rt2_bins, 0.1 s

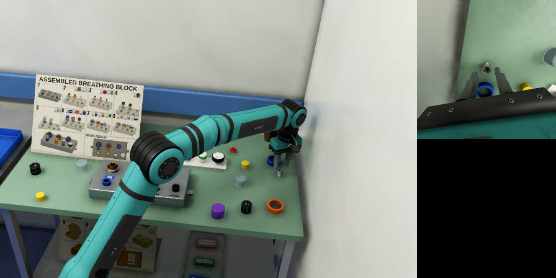R 492 -787 854, 0 0 -100, -26 96 0, 36. Base. Camera -713 -251 1845, 80 -17 -57, -16 -99 5

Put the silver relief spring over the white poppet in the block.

0 128 129 125 128 128 128 172 128 128 128
